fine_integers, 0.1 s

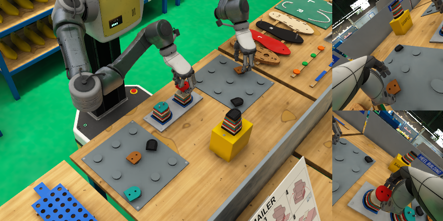R 541 -71 896, 0 0 -100, 100 -1 0, 40, tips 14 22 134, 26 78 135, 7 77 135, -11 47 60. L 603 237 853, 0 0 -100, -92 39 0, 58, tips 13 -14 134, 26 -87 136, 7 -88 136, -11 -43 71. Base. Camera 1171 -839 1837, -46 49 -74, 73 68 0
54119,-7143,89588,22365,22043,-17,3955,1386,2184,13396,2601,7790,13531,709,7728,13521,-1070,4670,6044,60330,23670,85293,17270,-26208,-32,5760,1251,-1368,13420,2609,-8684,13550,736,-8812,13573,-1084,-4314,7081,0,0,0

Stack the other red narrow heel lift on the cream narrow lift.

54150,-7135,89207,22362,22053,7,2458,1485,4231,12905,2467,6733,13318,609,6665,13216,-1069,4619,6032,60333,23682,85277,17271,-26205,-32,5760,1235,-1368,13421,2608,-8703,13552,734,-8822,13572,-1085,-4307,7014,-1,19,1
